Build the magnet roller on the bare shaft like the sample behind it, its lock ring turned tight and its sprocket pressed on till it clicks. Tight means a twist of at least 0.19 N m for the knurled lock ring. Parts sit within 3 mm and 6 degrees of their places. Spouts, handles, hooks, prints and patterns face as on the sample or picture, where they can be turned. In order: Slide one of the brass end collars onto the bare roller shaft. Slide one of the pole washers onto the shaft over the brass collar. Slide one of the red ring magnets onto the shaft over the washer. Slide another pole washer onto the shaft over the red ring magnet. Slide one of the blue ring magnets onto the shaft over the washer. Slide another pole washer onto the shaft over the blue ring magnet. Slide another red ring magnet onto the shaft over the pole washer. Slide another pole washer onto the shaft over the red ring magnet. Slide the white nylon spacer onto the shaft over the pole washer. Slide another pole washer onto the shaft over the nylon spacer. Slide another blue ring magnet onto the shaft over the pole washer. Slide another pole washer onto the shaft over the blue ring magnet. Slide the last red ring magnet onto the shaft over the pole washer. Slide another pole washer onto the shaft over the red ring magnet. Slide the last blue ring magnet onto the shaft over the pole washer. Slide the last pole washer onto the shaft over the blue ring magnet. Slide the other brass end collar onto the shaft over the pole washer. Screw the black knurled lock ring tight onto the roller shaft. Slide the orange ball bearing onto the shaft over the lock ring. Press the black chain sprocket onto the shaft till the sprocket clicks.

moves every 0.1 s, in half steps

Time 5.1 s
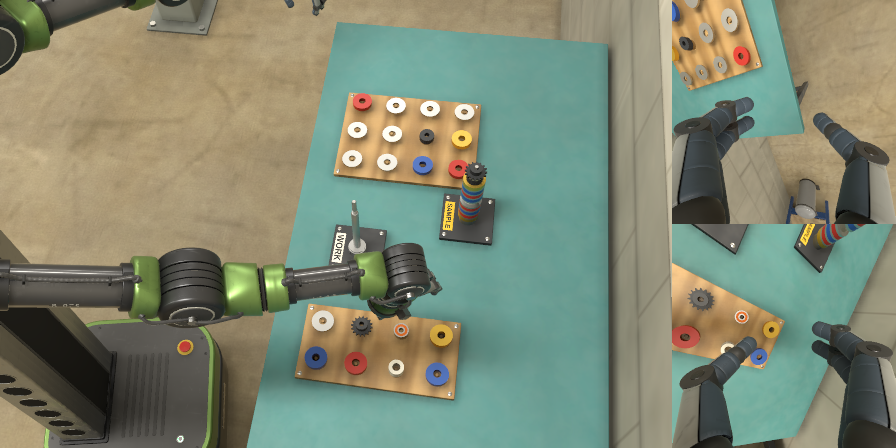C561 R520850400536587535581453535061t500460645i512539647m488539647e429777374 L465849591522596483418527550066t500542646i512459647m488459647e406766534

R521494490509466467500t500506500i500495500m500495500 L564536423497544482500t500495500i500505500m500505500e508556454
R515494487506466468500t500520496i500484498m500484498 L558536420499544482500t500486498i500511499m500511499e508562454
R507498487504466468500t500503500i500498500m500498500 L557534418499544482500t500501500i500501500m500501500
R501500486502464468500t500496500i500502500m500502500 L553534416499544482500
R493504483498464468500 L549532414499542482500t500505501
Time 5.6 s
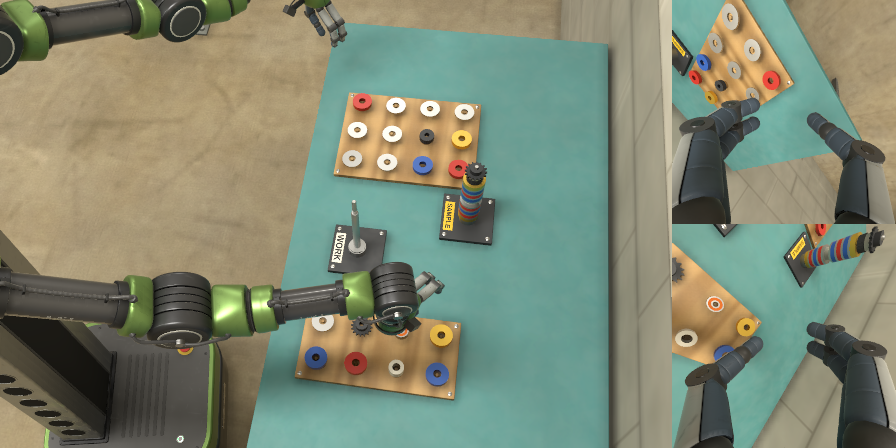C561 R524850398544574551553433552051t500466645i512534646m488534646e423789370 L480858572527592472446538575053t500536645i512465646m488465646e407779524

R485506481496464470500 L547530413501544482500
R478512478496464470500 L543528411501544482500
R472514476494464471500 L541528411503544482500
R464518475492464471500 L537528411503542482500
R456520473490464471500 L533526410503542482500
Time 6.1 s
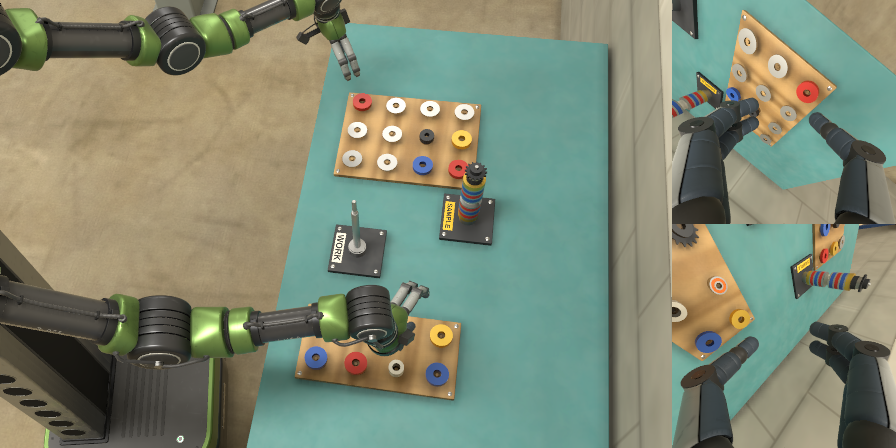C561 R519853394544567560521427565056t500463645i512536646m488536646e412802366 L491865553528589465478542588056t500537646i512464646m488464646e406791513

R446524472488462473500 L529524408505544482500
R438528471486462475500 L525522408505544482500
R432530469482464475500 L523520408507542483500
R424532468482464477500 L521520407508542481500
R418534468480464476500 L517518407508542481500
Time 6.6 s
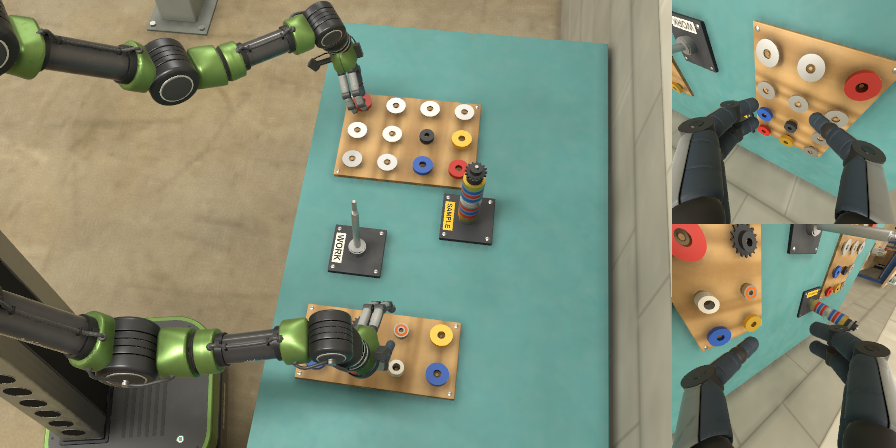C561 R505859387539566564487435575056t500463645i512536646m488536646e396815363 L497871533527588460513537592056t500537646i512464646m488464646e402801503

R410536467478464478500 L513516407508542481500
R402538464475466480500 L511514407510542481500
R394536464475466482500 L507514408512540479500
R389536463473466482500 L503512408512540479500
R380534465473466484500 L501510408512540479500
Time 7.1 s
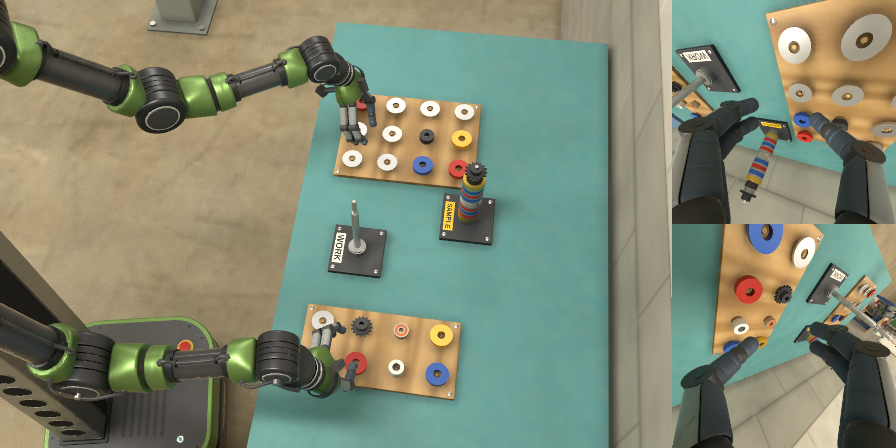C561 R483868380533573560458454578056t500463645i512536646m488536646e373825361 L499874513527587459546526585056t500537646i512464646m488464646e396810492

R376532464471466486500 L497506408514540479500
R372528464471466488500 L495504409514538479500
R368524464469468490500 L494502423512534481500
R366520466469468490500 L496500452
R370514468469470492500 L496500478503510492500
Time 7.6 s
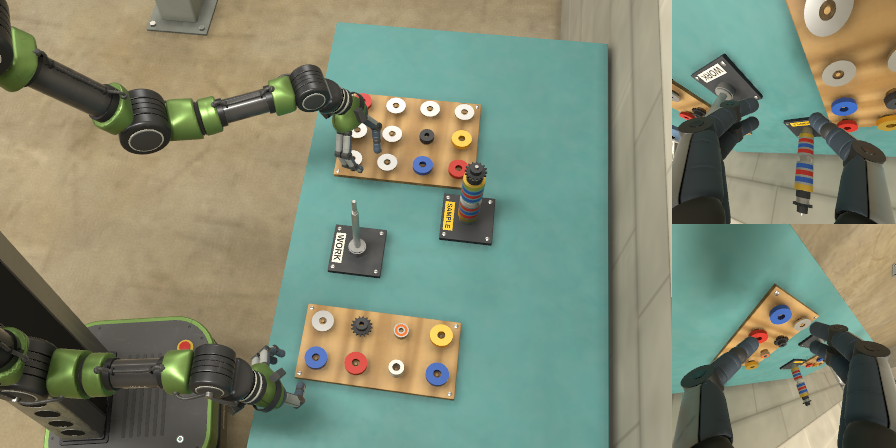C561 R457873372527582551438474574056t500463645i512536646m488536646e345829362 L499875498528587460567512573056t500537646i512464646m488464646e388816485

R382508471472474494500
R403504478478480496500 L498498500
R441502487
R474500494494494500500
hold
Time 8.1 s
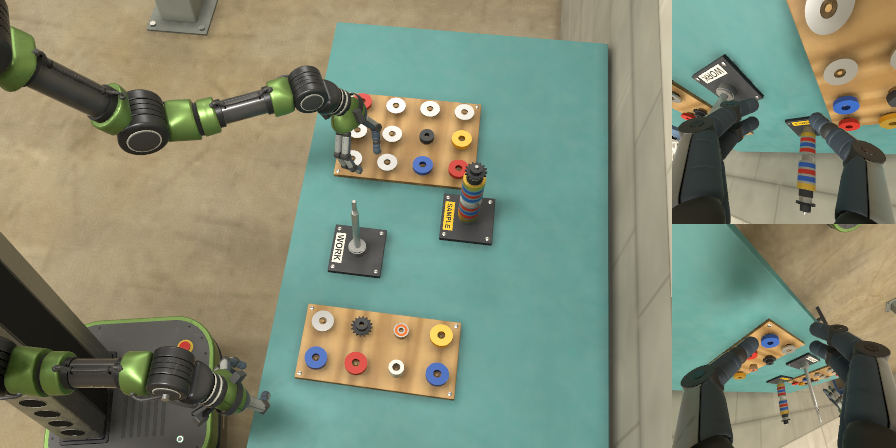C561 R439875368523588542428487568056t500463645i512536646m488536646e327828363 L499875497529587459568511572056t500537646i512464646m488464646e387817484

hold
hold
L498498500
hold
R494498500
hold
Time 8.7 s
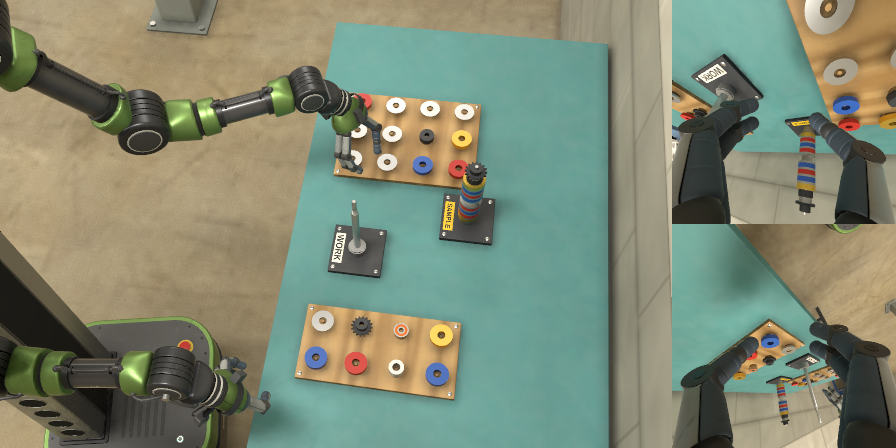C561 R439874368523588542427487567056t500463645i512536646m488536646e327828363 L499875497529587459568511572056t500537646i512464646m488464646e387817484

hold
hold
hold
B502504498
B508512495
B515521490
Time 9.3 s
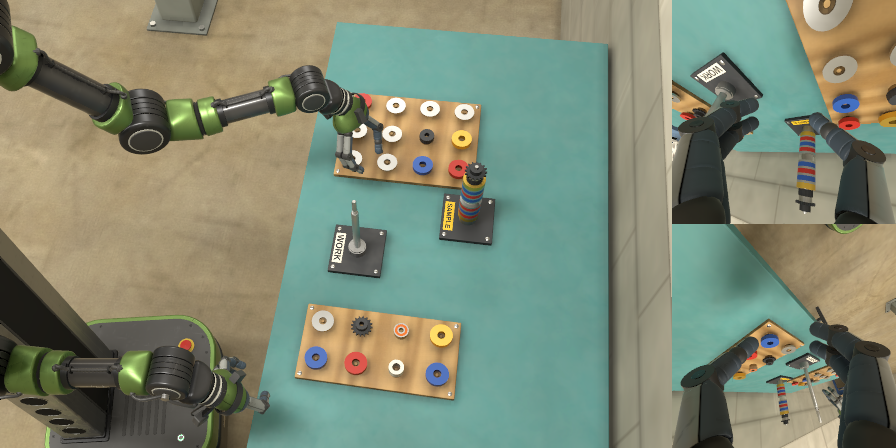C561 R439874368523588542428487568056t500463645i512536646m488536646e328828365 L500874497529587460569511572056t500537646i512464646m488464646e389817486

B521530486
B526539483
B530546481
B534550478
B536552476
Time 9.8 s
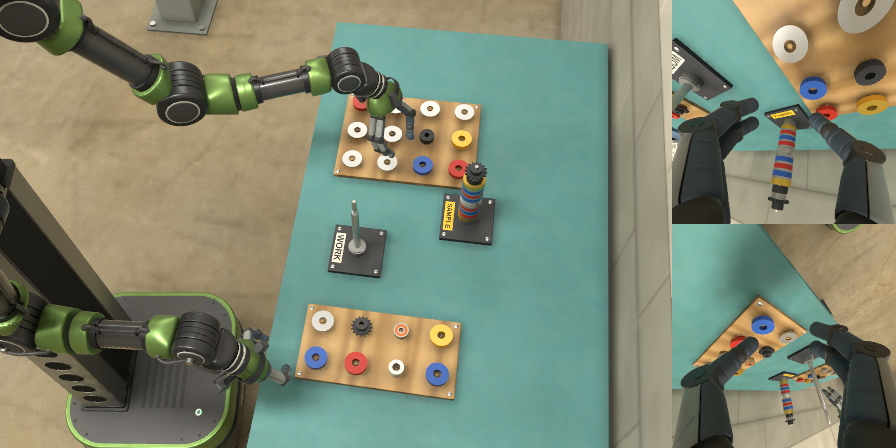C561 R451874383526588540432487573056t500463645i512536646m488536646e339828387 L520875508526587457573511567056t500537646i512464646m488464646e408817504

B537553475
B536553476
B535551477
B532547479
B528541481
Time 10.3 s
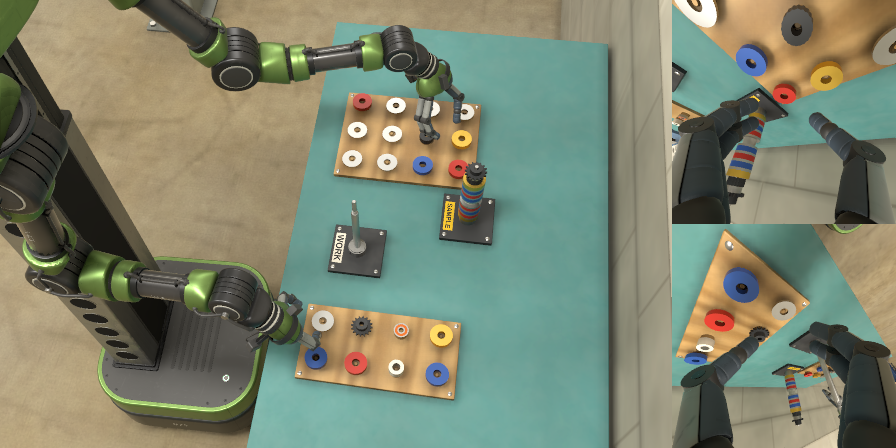C561 R467874401529588537439487578056t500463645i512536646m488536646e355828414 L547875519522587455579511560056t500537646i512464646m488464646e434817524

B523534485
B517526488
B511517492
hold
hold
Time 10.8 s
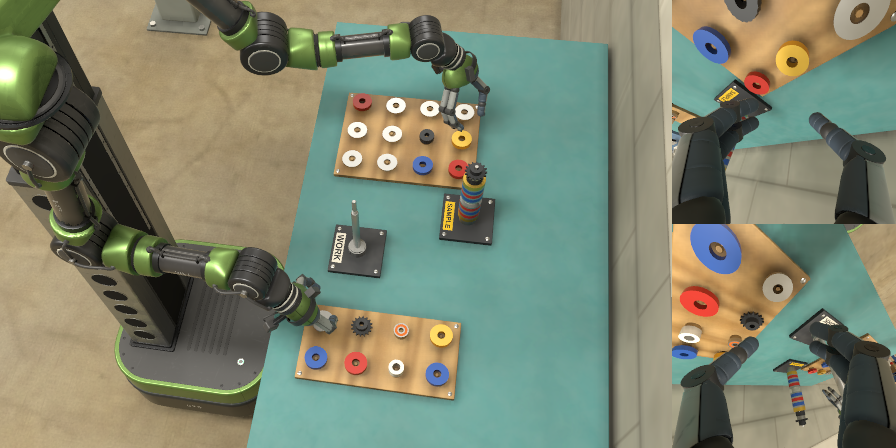C561 R474875408531588536442487581056t500463645i512536646m488536646e363828426 L559875523520587454581511557056t500537646i512464646m488464646e446817532

hold
hold
hold
hold
hold
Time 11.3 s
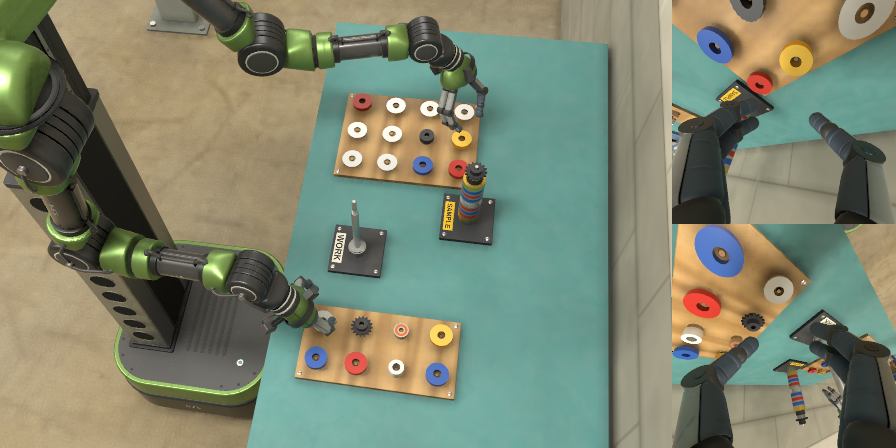C561 R473874407531588536442487581056t500463645i512536646m488536646e363828425 L558875522520587455581511557056t500537646i512464646m488464646e446817532

hold
hold
hold
hold
hold
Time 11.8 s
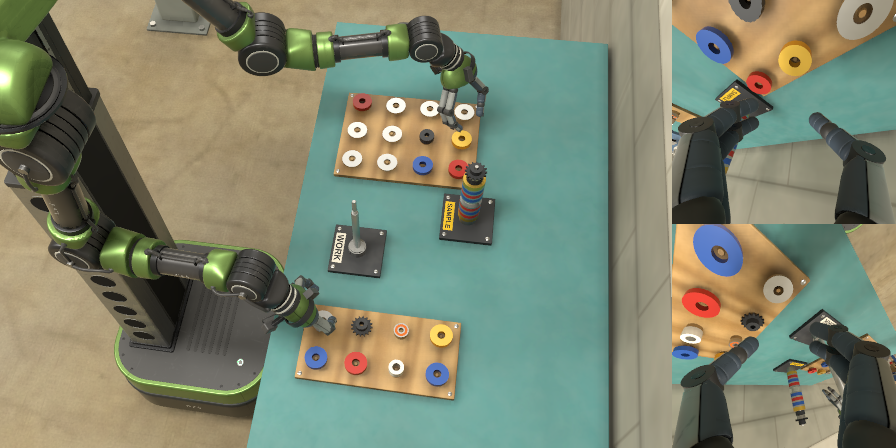C561 R473874407531588536442487581056t500463645i512536646m488536646e363828425 L558875522520587454581511557056t500537646i512464646m488464646e446817532

hold
R498516502 L498516504
R498534504 L496532506
R496554506 L493550508
R497562508500500498500 L495558508
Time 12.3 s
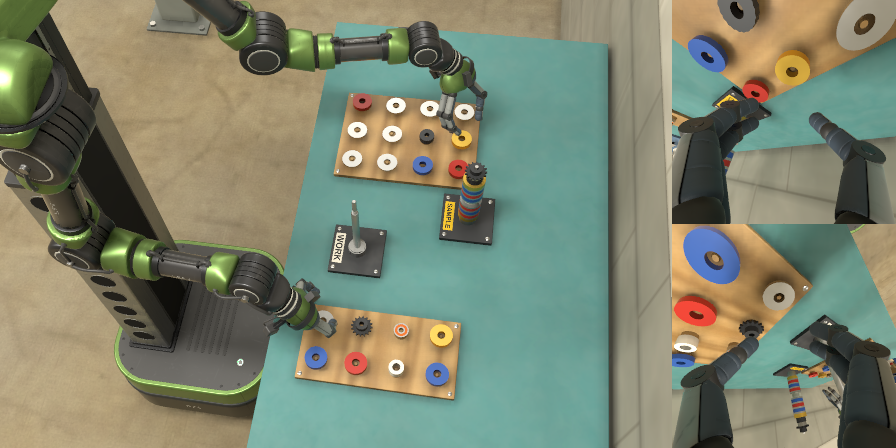C561 R473881408531588536442487581056t500463645i512536646m488536646e363828425 L558881523520587454581511557056t500537646i512464646m488464646e447817532

R497562508 L495558508
R497554508500502498500 L495552508502498500500
R498534504 L496534506
R496516502
hold
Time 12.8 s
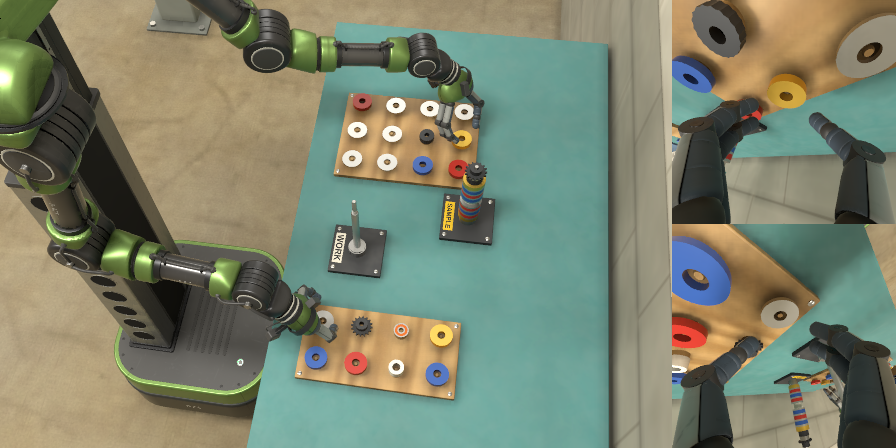C561 R473890409532588536443487581056t500463645i512536646m488536646e362827425 L557890524520587455581511558056t500537646i512464646m488464646e449815533

hold
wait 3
R500498500
L496496500
hold
hold
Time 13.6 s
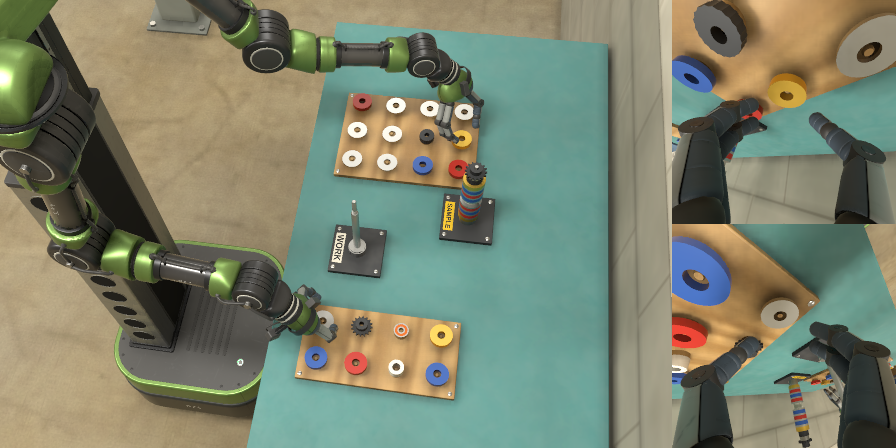C561 R473890409532588536443487581056t500463645i512536646m488536646e362827425 L557890524520587455581511558056t500537646i512464646m488464646e448816533

hold
R500500498
hold
L498510500
L498532500
L498546500500502498500
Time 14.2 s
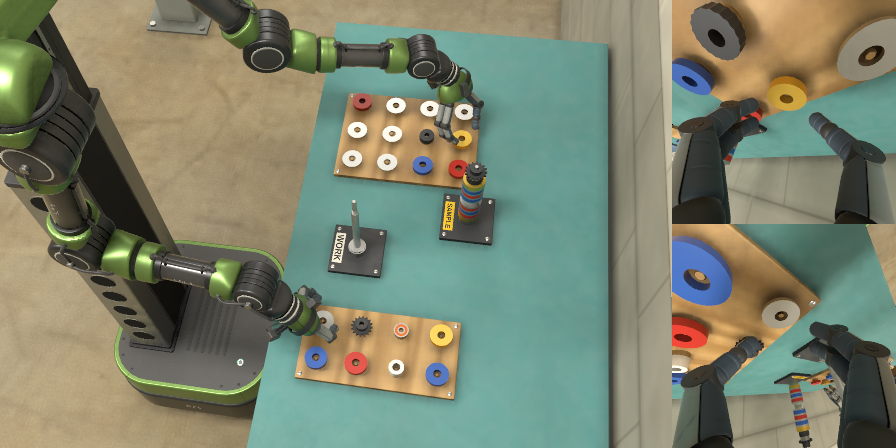C561 R473890409532588536443487581056t500463645i512536646m488536646e363828425 L557892524520587455581511558056t500537646i512464646m488464646e449815533

L498546500
L498532500
L498516500
hold
hold
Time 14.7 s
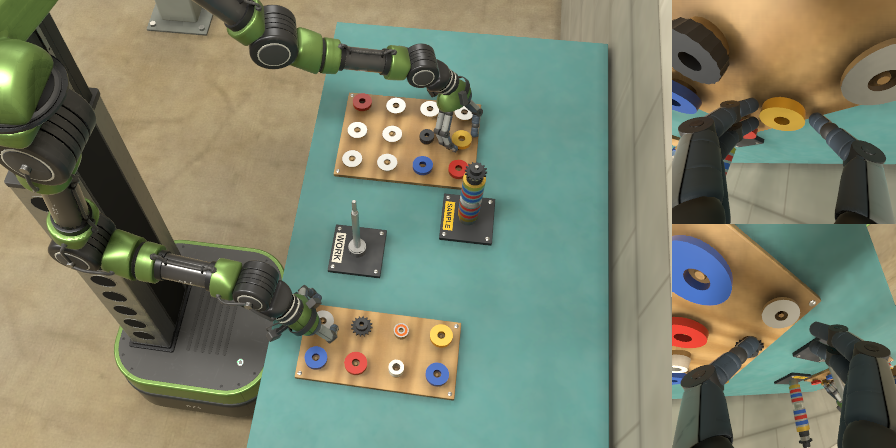C561 R474890409532588536443487581056t500463645i512536646m488536646e363828425 L557899524521587455581510557056t500537646i512464646m488464646e452813533

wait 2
Lt500496500i500504500m500504500
Lt500488500i500512500m500512500
Lt500488500
Lt500496499i500503500m500503500
Lt500491497i500507498m500505498
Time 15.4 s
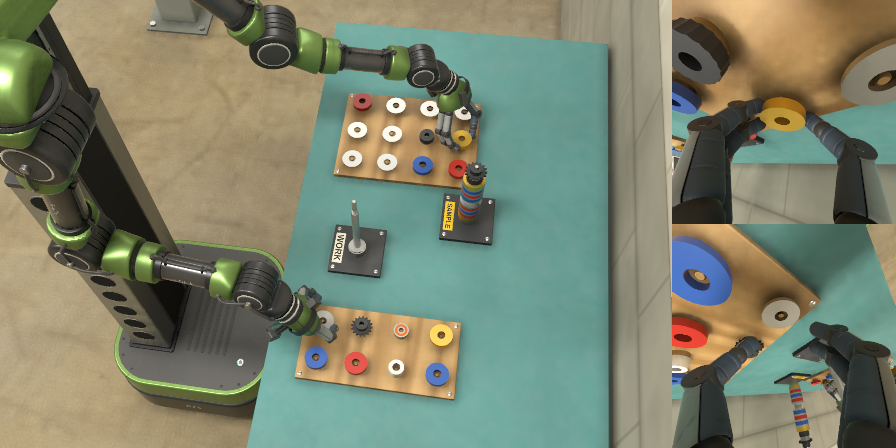C561 R473890409532588536443487581056t500463645i512536646m488536646e363828425 L557899524521587455581510557041t500530646i512471647m488473647e452813533

Lt500482494i500514496m500511497
L498496500t500483495m500512497
L498484500t500482495i500516496m500513497
L496468498t500481493i500518495m500514496
L492446495t500480493m500515496
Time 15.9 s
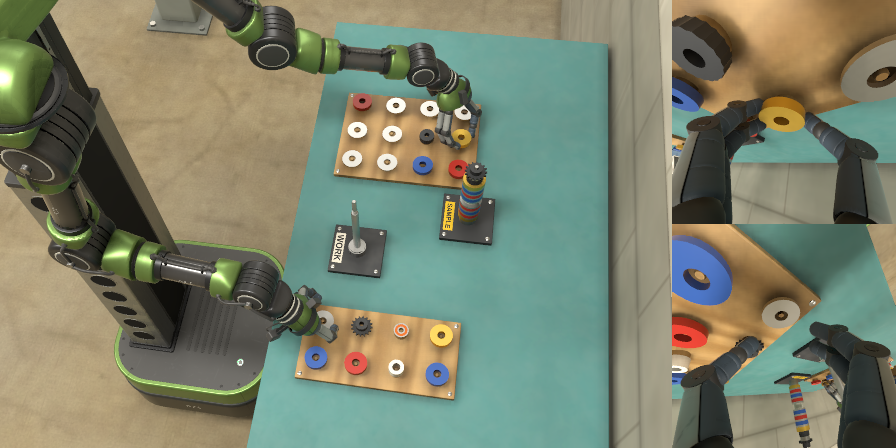C561 R474890409532588536443487581056t500463645i512536646m488536646e363828425 L557897524520587455581510557038t500527645i512471646m488473646e451814533

L487428489t500483494i500517495m500513496
L476410476t500482494i500518495m500514496
L465396463t500481493i500519494m500515495
L452390448
L441392439
